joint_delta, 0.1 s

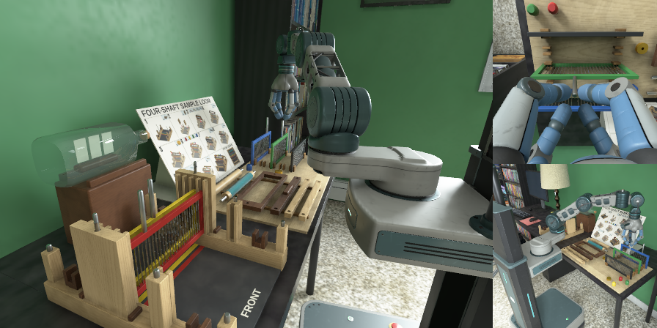R joints -5 77 51 40 -15 89 -93, 400 -465 201, 0 0 -100, 81 59 0, 20, tips 0 -20 157, 19 0 157, 0 19 157, -19 0 157. Torso joints 501. Base. Camera 268 679 388, 23 -92 -33, -97 -25 2

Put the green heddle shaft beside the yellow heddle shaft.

R471530530472502498497499t500500500i500500500m500501500r499500500 B500500500
